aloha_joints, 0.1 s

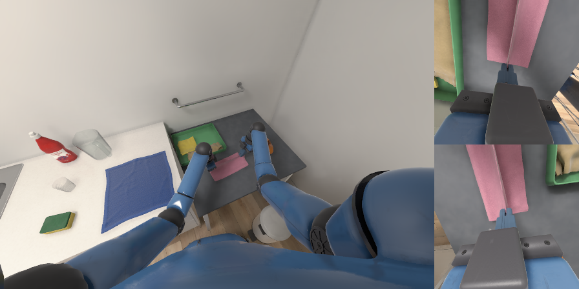R joints 11 29 67 15 -102 -116, 589 -259 852, -4 27 -96, 96 29 4, 2. L joints -29 22 80 5 -94 -44, 523 -51 849, 7 -13 -99, -96 -29 -3, 2. Torso joints 703. Base. Head -10 52. Camera 104 -13 1622, 60 -11 -79, -17 -98 0
[-0.507, 0.381, 1.389, 0.081, -1.637, -0.765, 0.02, 0.198, 0.506, 1.177, 0.268, -1.774, -2.026, 0.02, 0.703, 0.000, 0.000, 0.000, -0.176, 0.909]

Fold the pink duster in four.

[-0.463, 0.448, 1.234, 0.126, -1.596, -0.805, 0.04, 0.172, 0.611, 0.952, 0.236, -1.703, -2.020, 0.00, 0.703, 0.000, 0.000, 0.000, -0.176, 0.909]
